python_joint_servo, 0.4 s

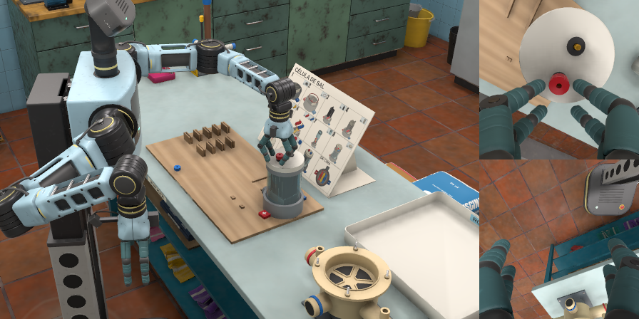R joints 109 147 -80 136 -87 115 79, 132 -491 318, 0 0 -100, 0 100 0, 112, tips 19 -66 131, 19 66 131, -19 66 131, -19 -66 131. L joints 87 17 -90 75 -92 88 25, 526 44 227, -1 0 -100, 84 -55 0, 31, tips 19 23 131, 19 -24 131, -19 -23 131, -19 23 131. Torso joints 825. Base. Camera 248 -1570 1248, 8 84 -53, 100 -10 0
right.servo_j([1.897, 2.563, -1.404, 2.382, -1.510, 2.007, 1.380])
right.gripper.move(0.112)
right.move_thumb(0.019, -0.066, 0.131)
right.move_index(0.019, 0.066, 0.131)
right.move_middle(-0.019, 0.066, 0.131)
right.move_ring(-0.019, -0.066, 0.131)
left.servo_j([1.517, 0.295, -1.575, 1.303, -1.608, 1.536, 0.431])
left.gripper.move(0.031)
left.move_thumb(0.019, 0.023, 0.131)
left.move_index(0.019, -0.024, 0.131)
left.move_middle(-0.019, -0.023, 0.131)
left.move_ring(-0.019, 0.023, 0.131)
torso.move(0.825)
base.move(0.000, 0.000, 0.000)

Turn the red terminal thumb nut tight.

right.servo_j([1.897, 2.566, -1.407, 2.384, -1.512, 2.005, 1.379])
left.servo_j([1.518, 0.245, -1.576, 1.187, -1.613, 1.531, 1.493])
torso.move(0.826)
